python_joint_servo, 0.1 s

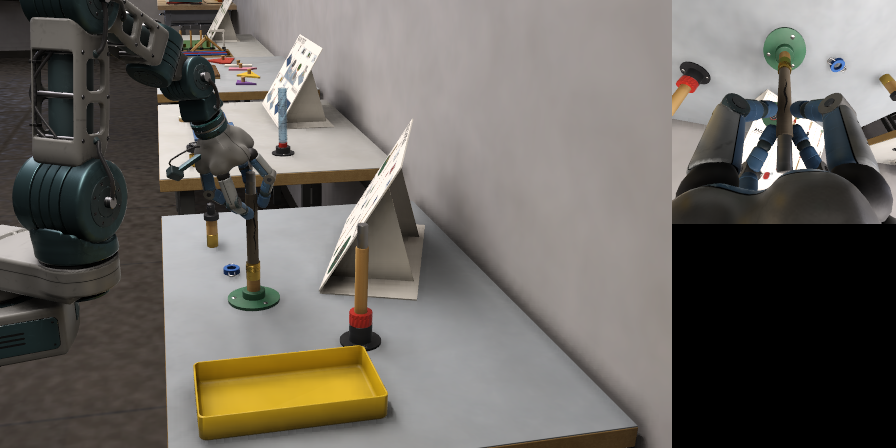R joints 45 -93 2 126 16 30 -22, 496 107 199, 42 10 -90, 45 84 30, 29, tips 0 -25 157, 25 0 156, 0 23 157, -24 0 157. Torso joints 546. Base. Camera 107 -1155 642, 38 86 -35, 91 -40 1
arm.servo_j([0.794, -1.618, 0.027, 2.198, 0.276, 0.524, -0.391])
arm.gripper.move(0.029)
arm.move_thumb(0.000, -0.025, 0.157)
arm.move_index(0.025, 0.000, 0.156)
arm.move_middle(0.000, 0.023, 0.157)
arm.move_ring(-0.024, 0.000, 0.157)
torso.move(0.546)
base.move(0.000, 0.000, 0.000)

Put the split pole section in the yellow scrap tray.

arm.gripper.move(0.005)
arm.move_thumb(0.000, -0.015, 0.158)
arm.move_index(0.016, 0.000, 0.158)
arm.move_middle(0.000, 0.014, 0.158)
arm.move_ring(-0.014, 0.000, 0.158)
